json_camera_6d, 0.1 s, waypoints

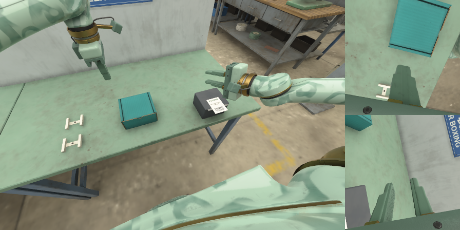R 140 -144 486, -67 -36 65, -11 -81 -57, 26. L -230 -138 447, 0 59 81, 35 76 -55, 0. Base. Head -20 54. Camera 504, 0 -59 -81
{"right": {"position": [0.140, -0.144, 0.486], "rotation": [-0.733, 0.457, -0.503, -0.113, -0.812, -0.572], "gripper": 0.026}, "left": {"position": [-0.230, -0.138, 0.447], "rotation": [0.936, -0.287, 0.202, 0.351, 0.758, -0.549], "gripper": 0.000}, "base": [0.000, 0.000, 0.000], "head": [-0.348, 0.944]}

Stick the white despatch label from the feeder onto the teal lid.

{"right": {"position": [0.188, -0.121, 0.486], "rotation": [-0.730, 0.459, -0.507, -0.115, -0.813, -0.571], "gripper": 0.026}, "left": {"position": [-0.230, -0.138, 0.447], "rotation": [0.936, -0.287, 0.203, 0.352, 0.760, -0.547], "gripper": 0.000}, "base": [0.000, 0.000, 0.000], "head": [-0.334, 0.944]}
